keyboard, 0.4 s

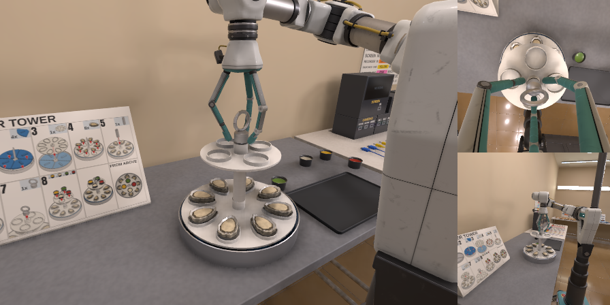R 32 187 552, 2 100 0, 99 -2 15, 45, tips 0 -28 199, 25 14 199, -25 15 199. Base. Camera 1253, 1 38 92, 100 -1 0

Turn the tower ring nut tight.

> d1 r20 w3 j1 z19 thumb 0 -8 0 index 8 5 0 middle -7 3 0
